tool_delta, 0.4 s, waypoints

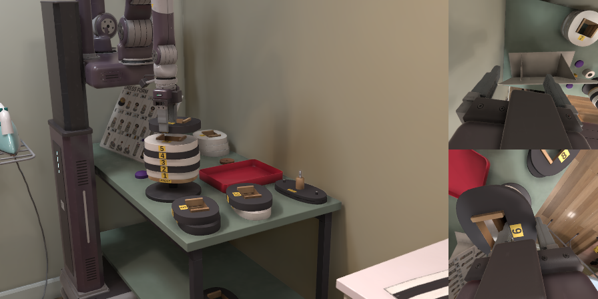R -182 399 1615, 1 100 -1, -35 -1 -94, 50. L -312 286 2333, -1 100 0, 51 1 -86, 94. Base. Camera 1366, 0 28 96, 100 1 0

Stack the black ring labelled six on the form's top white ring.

R486498499501500492490 L500500500 B500500500
